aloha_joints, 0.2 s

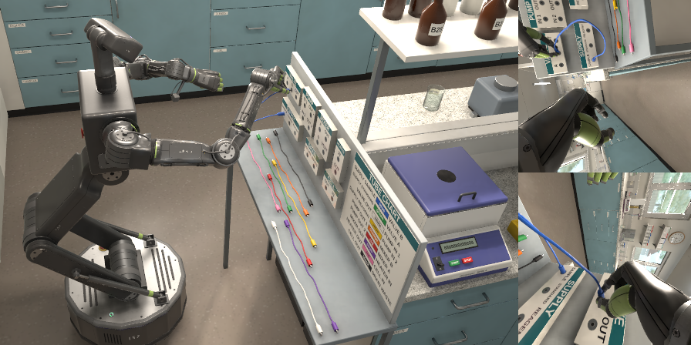R joints 78 7 -47 71 59 -62 -63, 664 54 256, 79 6 -61, -8 100 -1, 2, tips 16 35 124, 16 59 125, 6 45 62, -10 43 56, -22 42 51. L joints 41 54 -36 142 19 -96 -4, 454 281 148, 48 64 -59, -79 61 1, 11, tips 15 -28 124, 15 -65 125, 6 -44 74, -10 -40 66, -21 -39 60. Torso joints 370. Base. Camera -7 -1586 1373, 26 71 -66, 96 -28 7
[0.709, 0.946, -0.633, 2.471, 0.340, -1.670, -0.063, 0.12, 0.015, -0.028, 0.124, 0.015, -0.065, 0.125, 0.006, -0.044, 0.074, -0.010, -0.040, 0.066, -0.021, -0.039, 0.060, 1.367, 0.128, -0.827, 1.241, 1.030, -1.085, -1.100, 0.02, 0.016, 0.035, 0.124, 0.016, 0.059, 0.125, 0.006, 0.045, 0.062, -0.010, 0.043, 0.056, -0.022, 0.042, 0.051, 0.370, 0.000, 0.000, 0.000]

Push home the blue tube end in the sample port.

[0.709, 0.947, -0.632, 2.471, 0.340, -1.669, -0.063, 0.12, 0.015, -0.028, 0.124, 0.015, -0.066, 0.125, 0.006, -0.044, 0.073, -0.010, -0.040, 0.065, -0.021, -0.039, 0.060, 1.372, 0.121, -0.832, 1.226, 1.014, -1.081, -1.085, 0.00, 0.016, 0.047, 0.120, 0.018, 0.048, 0.121, 0.006, 0.045, 0.062, -0.010, 0.042, 0.056, -0.022, 0.042, 0.050, 0.370, 0.000, 0.000, 0.000]
